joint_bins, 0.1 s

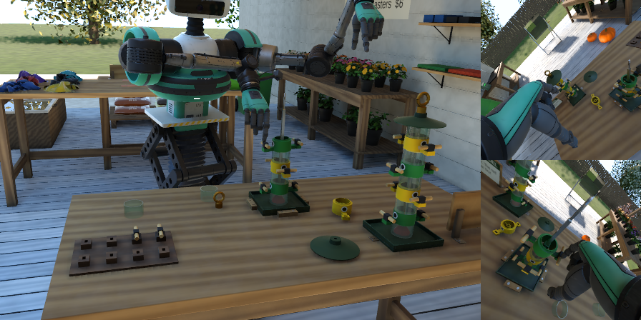R joints 103 21 -97 114 57 -96 110, 453 13 217, 3 1 -100, 96 -29 3, 48, tips 15 5 124, 14 91 125, 7 44 74, -10 40 66, -21 39 59. L joints 89 41 -24 79 68 -108 -6, 555 301 481, 0 -1 -100, -88 48 -1, 72, tips 15 12 123, 15 -106 124, 6 -43 74, -10 -40 66, -21 -39 60. Torso joints 242. Base. Camera 1486 -736 546, -79 52 -31, 54 84 3

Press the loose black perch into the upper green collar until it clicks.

127 128 128 128 127 128 128 124 128 128 128 129 127 128 128 128 128 128 128 128 128 128 128 128 128 128 127 128 128 128 190 128 128 128 128 128 128 128 128 128 128 128 128 128 128 128 128 128 128 128
